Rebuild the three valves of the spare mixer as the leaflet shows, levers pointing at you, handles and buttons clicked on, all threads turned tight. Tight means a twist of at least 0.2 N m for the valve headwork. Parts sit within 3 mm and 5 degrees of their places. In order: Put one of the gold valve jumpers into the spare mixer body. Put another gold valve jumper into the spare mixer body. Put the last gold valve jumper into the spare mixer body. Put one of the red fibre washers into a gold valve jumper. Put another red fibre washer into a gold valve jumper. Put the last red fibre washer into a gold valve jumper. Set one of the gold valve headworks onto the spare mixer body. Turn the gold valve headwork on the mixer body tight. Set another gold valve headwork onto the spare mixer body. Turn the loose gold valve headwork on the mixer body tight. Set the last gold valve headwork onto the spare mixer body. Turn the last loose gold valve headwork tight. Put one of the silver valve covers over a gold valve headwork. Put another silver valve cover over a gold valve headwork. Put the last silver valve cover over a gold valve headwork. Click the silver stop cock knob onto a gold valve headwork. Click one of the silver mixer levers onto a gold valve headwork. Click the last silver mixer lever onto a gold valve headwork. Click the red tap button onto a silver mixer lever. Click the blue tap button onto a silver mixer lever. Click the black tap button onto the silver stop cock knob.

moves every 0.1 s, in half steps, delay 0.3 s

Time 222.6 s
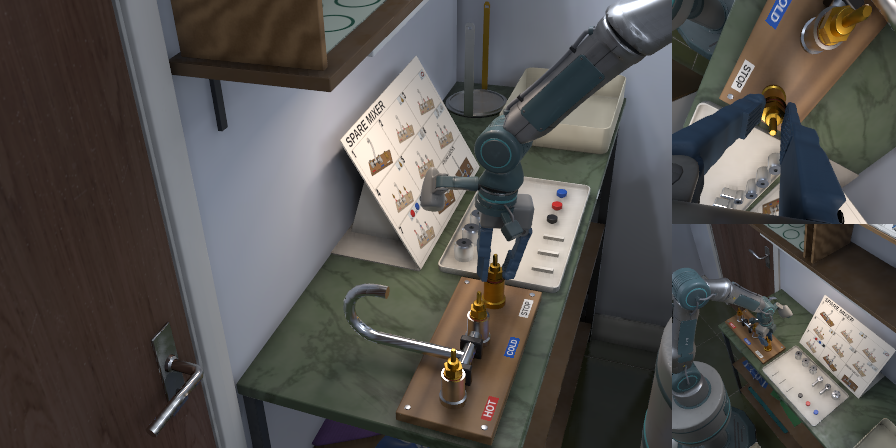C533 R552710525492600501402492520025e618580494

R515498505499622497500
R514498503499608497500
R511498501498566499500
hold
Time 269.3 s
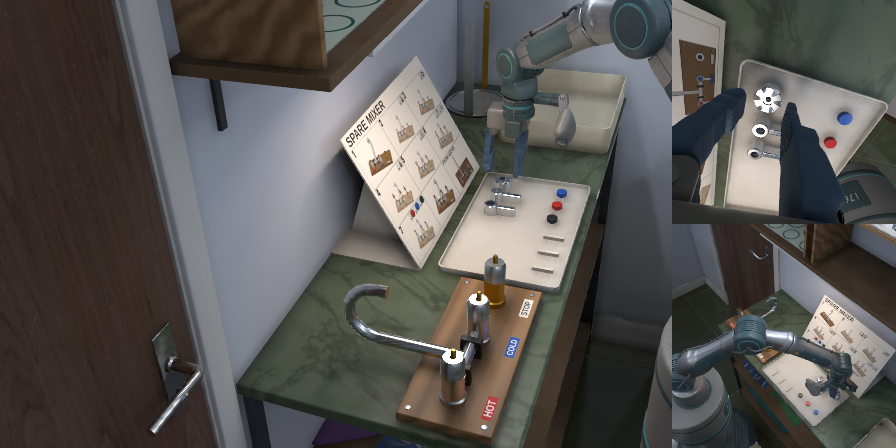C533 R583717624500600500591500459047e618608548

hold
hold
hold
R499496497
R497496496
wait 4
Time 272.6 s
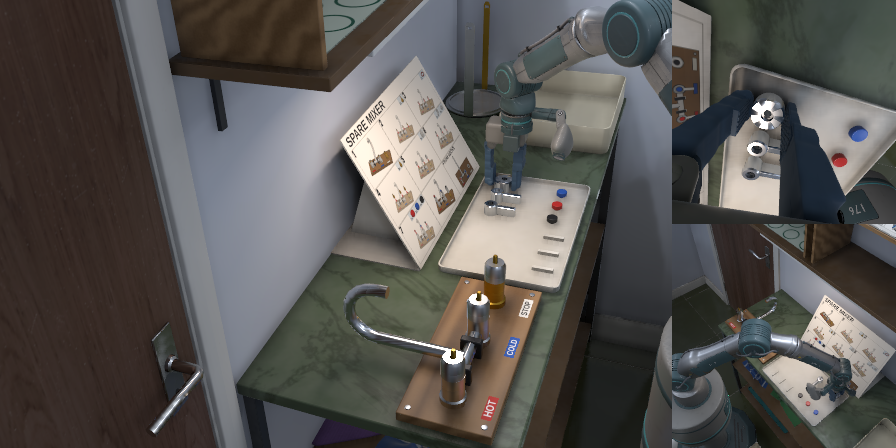C533 R583726625500600500591500459039e617613551

hold
R501488498
R499476497
R498454490
R496438478
R490428453
R482430428
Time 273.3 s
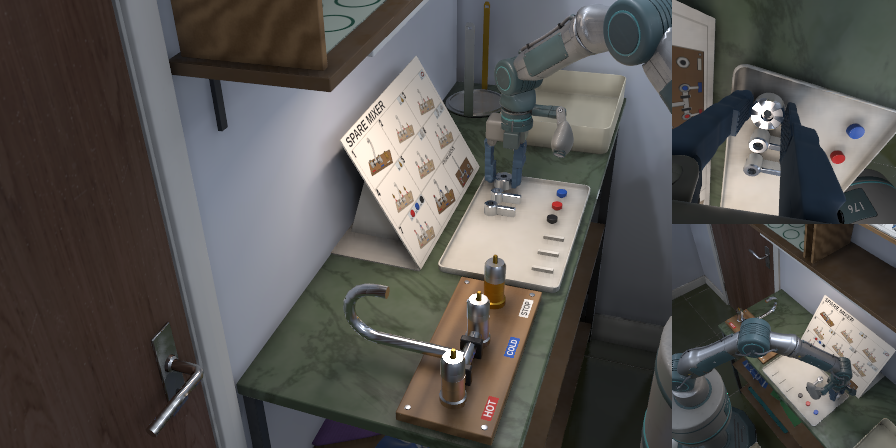C533 R583724625500600500591500459039e617612550

R478444406
R475460394
R475472389
R473474388
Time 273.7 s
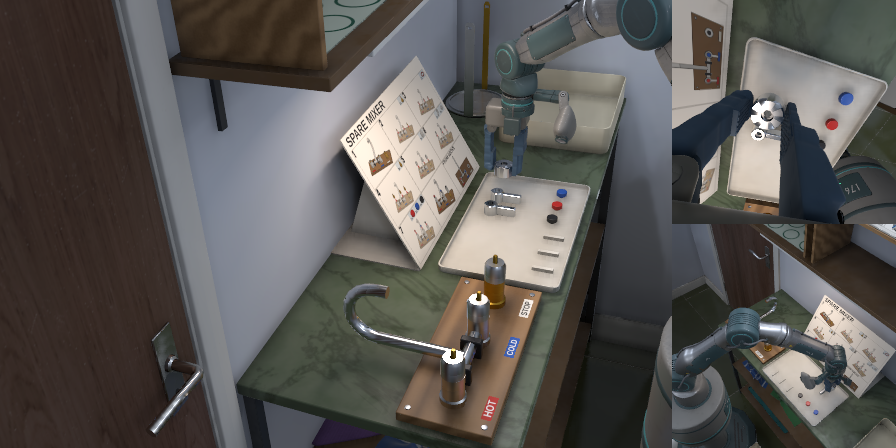C533 R581711615499600501591501459039e619602542

R473476388
R474476386
R476476387
R475476389
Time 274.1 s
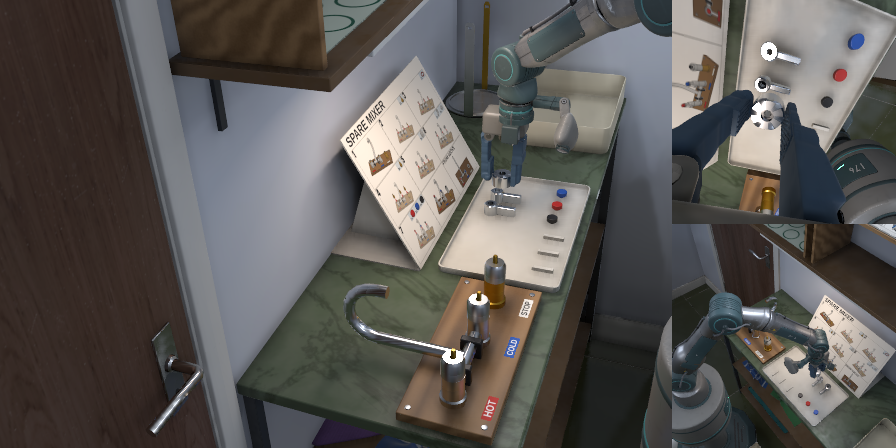C533 R575705593500600501591501459039e619591527

R475476389
R473476388
R473476388
R473476388
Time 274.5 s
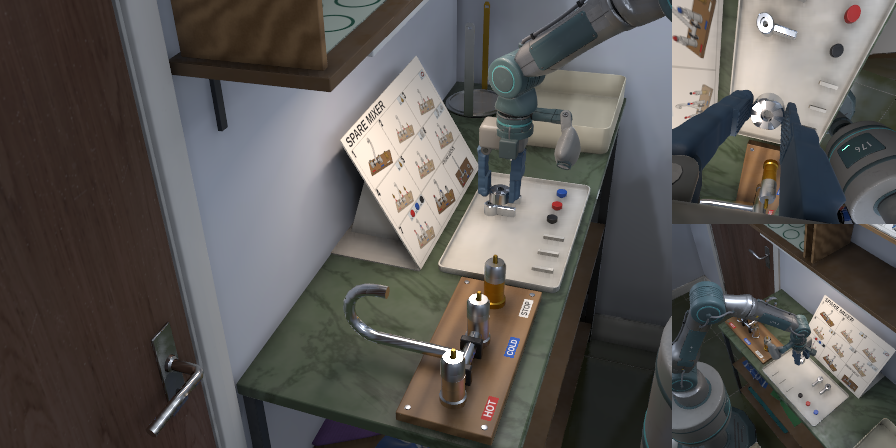C533 R570701571500600501591501459039e621584513

R475478389
R475478389
R475478389
R475478394
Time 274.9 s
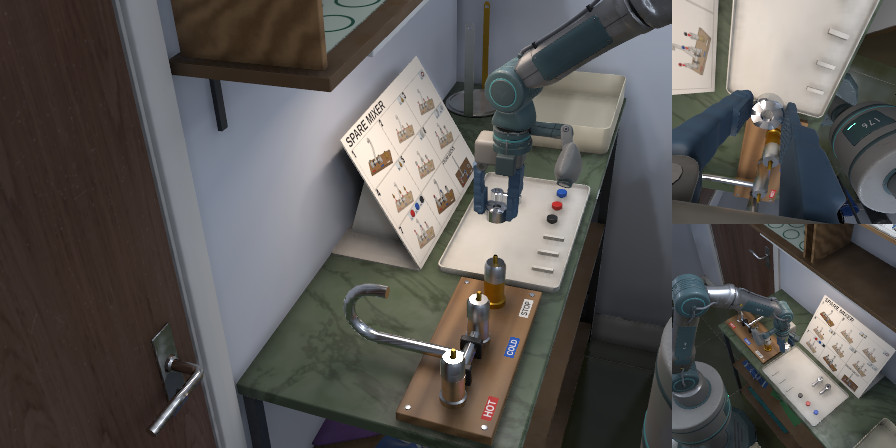C533 R565697549500600501591500459039e624579500

R478482404
R483488422
R488496447
R494502468
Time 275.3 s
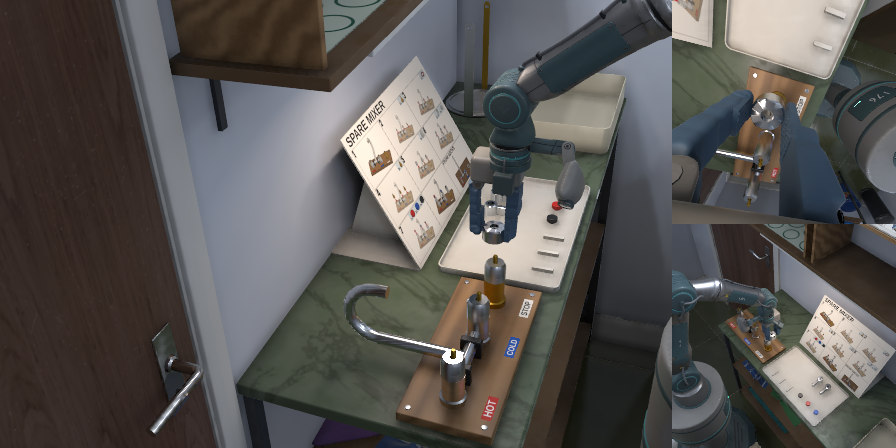C533 R560693528500600501591500459039e628576490

hold
hold
hold
hold
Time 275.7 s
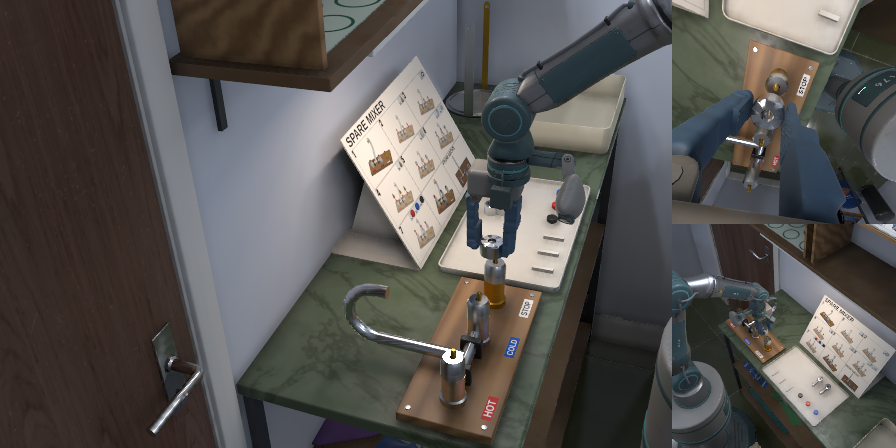C533 R557693518500600500591500459039e629576487

hold
hold
R504498500
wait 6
R505500507500502500500
R509504513
R513506520500504500500
R513506520
